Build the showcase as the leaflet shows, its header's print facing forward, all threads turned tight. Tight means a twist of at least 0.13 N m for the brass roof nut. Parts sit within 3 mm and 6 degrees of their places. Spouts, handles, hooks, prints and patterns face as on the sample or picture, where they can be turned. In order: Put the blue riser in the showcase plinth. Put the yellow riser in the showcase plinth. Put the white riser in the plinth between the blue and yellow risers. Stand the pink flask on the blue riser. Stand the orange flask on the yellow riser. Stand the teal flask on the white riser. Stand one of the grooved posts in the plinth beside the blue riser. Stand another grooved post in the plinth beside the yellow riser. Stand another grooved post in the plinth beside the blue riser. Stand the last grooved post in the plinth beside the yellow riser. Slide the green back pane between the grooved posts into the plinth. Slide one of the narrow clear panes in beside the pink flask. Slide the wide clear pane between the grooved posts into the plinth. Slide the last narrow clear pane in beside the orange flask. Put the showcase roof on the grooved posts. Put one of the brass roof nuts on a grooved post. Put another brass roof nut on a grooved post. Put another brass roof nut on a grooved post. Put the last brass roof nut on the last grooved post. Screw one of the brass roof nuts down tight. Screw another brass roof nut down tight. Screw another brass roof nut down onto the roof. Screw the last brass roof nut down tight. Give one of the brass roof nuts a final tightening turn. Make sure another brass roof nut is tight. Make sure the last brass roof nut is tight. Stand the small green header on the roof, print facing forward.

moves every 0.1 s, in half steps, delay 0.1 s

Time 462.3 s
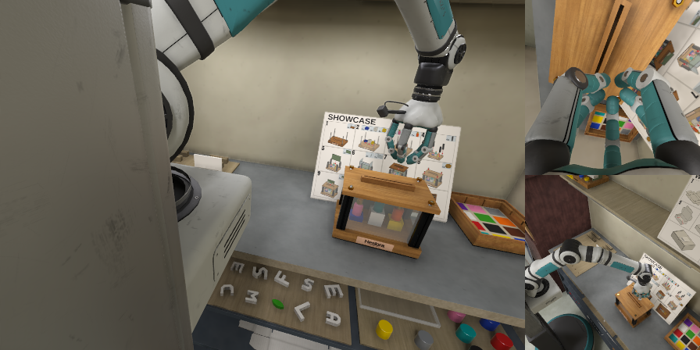C527 R596560402500600500575500566020t500482646i517494646m511515647r489515647l482495647e518459348

R470506518500418500500
R466506520500408500500
R466506520500404500500
R468506521500402500500
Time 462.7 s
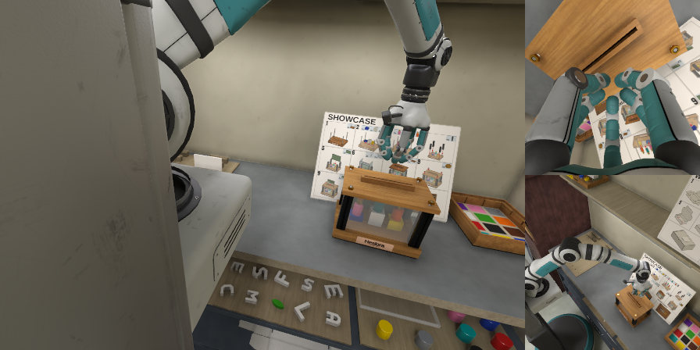C527 R591562405500600500529500596020t500482646i517494646m511515647r489515647l482495647e516458349

R468506521500402500500
R468506521500402500500
R468506521500402500500
R469508522500404500500
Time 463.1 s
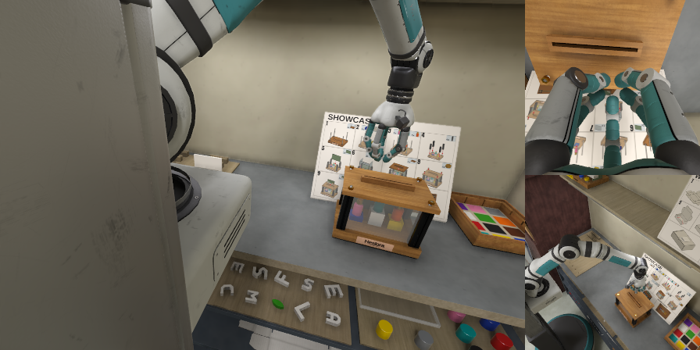C527 R584564410500600500457500590020t500482646i517494646m511515647r489515647l482495647e513457351

R472508522500404500500
R473514520500402500500
R473518520500402500500
R472520519500402500500
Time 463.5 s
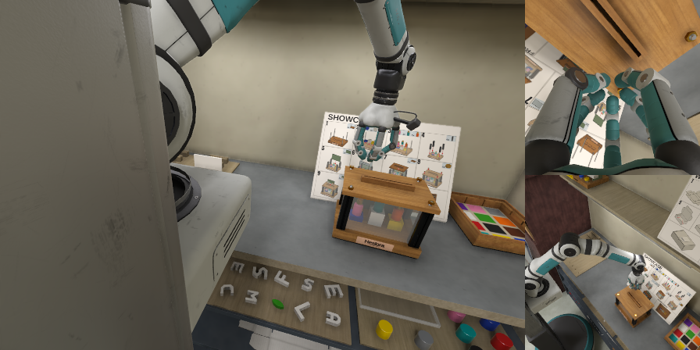C527 R579566415500600500412500547020t500482646i517494646m511515647r489515647l482495647e511457354

R476520517500404500500
R477524518500406500500
R478528516500414500500
R486530510500444500500
